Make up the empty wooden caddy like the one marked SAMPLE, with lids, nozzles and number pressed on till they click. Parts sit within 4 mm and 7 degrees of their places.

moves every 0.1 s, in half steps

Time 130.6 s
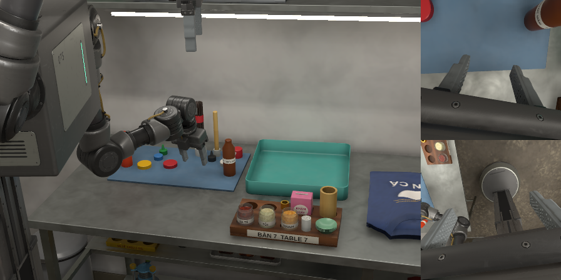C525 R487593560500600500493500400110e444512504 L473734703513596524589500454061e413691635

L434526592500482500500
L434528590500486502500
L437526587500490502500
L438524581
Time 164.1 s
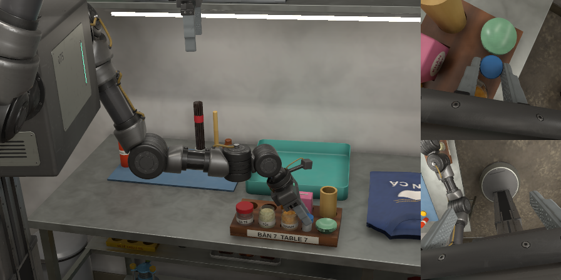C525 R487593560500600500493500400110e444513504 L555740618552586499497501400032e450685616

hold
hold
hold
L500498500
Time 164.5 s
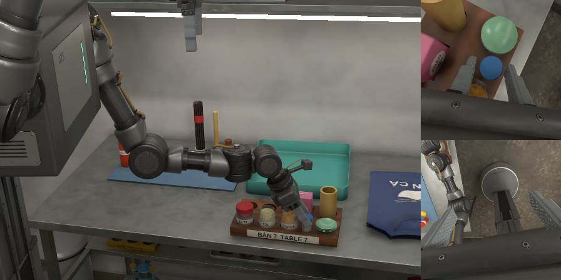C525 R487593560500600500493500400110e444513504 L555740618551586499497501400044e450684616

L500482500
L500466502
L495456511500498498500
L491454521500494498509
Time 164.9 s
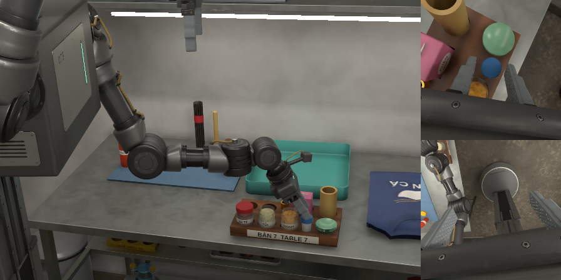C525 R487593560500600500493500400110e444512504 L554734619552586500498501400044e449685616

L480458545500490500500
L471460565500488500500
L461470584498486502500
L455474595498482502500
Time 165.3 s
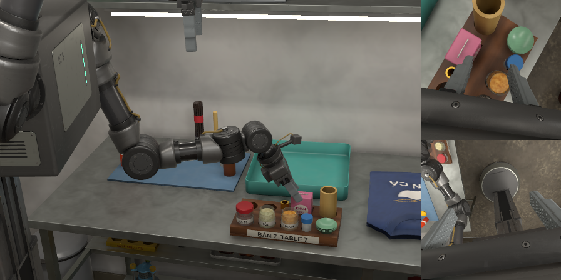C525 R487593560500600500493500400110e444513505 L548726632551586503507500400053e444687620

L451478602501478504500
L448480604501474504500
L447478602501472504500
L447476600499470506500
